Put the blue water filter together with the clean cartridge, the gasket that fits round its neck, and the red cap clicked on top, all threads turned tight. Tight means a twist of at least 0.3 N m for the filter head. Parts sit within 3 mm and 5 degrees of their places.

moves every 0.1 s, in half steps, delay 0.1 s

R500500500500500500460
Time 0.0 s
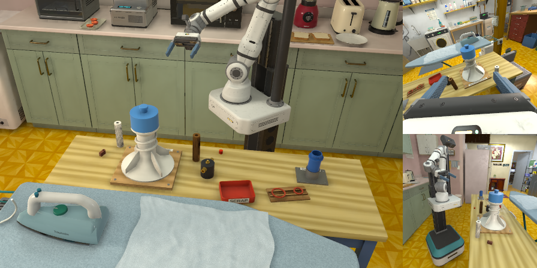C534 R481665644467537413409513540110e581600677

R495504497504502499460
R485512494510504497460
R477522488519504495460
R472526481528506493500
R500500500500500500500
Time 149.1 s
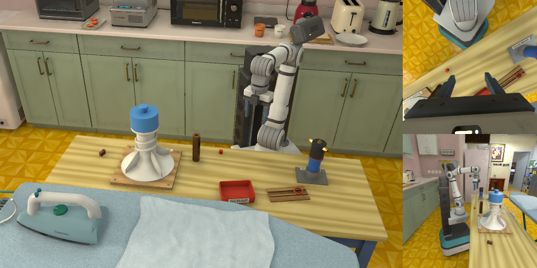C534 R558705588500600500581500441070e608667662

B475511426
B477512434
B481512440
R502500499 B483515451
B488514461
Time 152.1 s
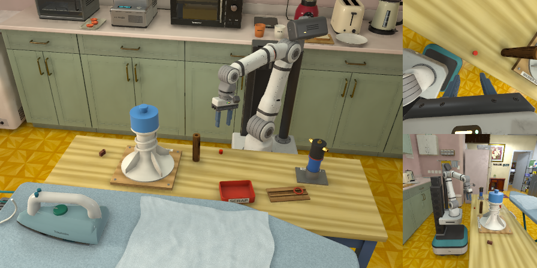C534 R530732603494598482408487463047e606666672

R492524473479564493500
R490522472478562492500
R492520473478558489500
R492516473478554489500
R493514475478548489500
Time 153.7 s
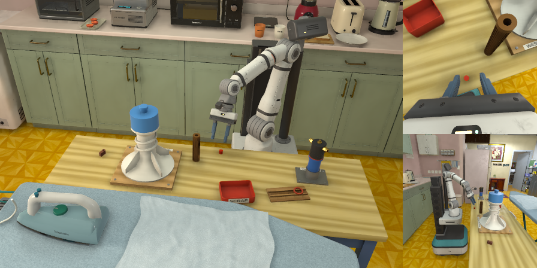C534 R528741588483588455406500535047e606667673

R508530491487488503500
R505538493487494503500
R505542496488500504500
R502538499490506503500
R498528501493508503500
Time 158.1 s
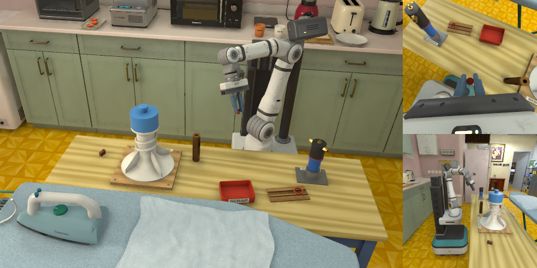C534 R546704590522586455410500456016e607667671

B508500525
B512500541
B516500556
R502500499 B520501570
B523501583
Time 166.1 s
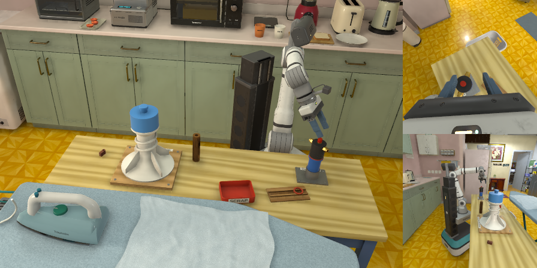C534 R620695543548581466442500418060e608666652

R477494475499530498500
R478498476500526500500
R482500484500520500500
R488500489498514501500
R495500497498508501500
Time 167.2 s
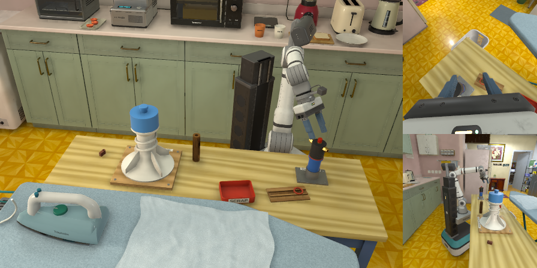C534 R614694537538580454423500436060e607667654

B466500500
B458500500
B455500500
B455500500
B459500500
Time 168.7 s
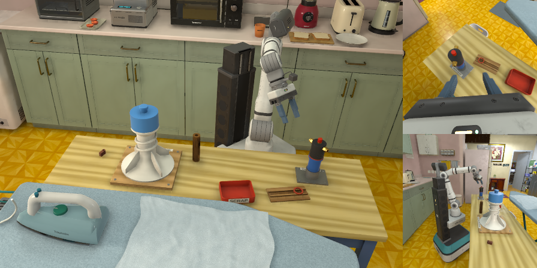C534 R594694562538580454423500436060e588667679

hold
hold
hold
hold
hold
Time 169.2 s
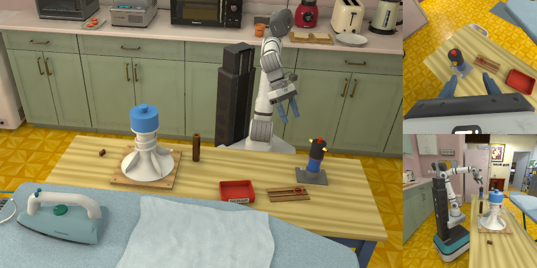C534 R594694562538580454423500436060e588667679

done
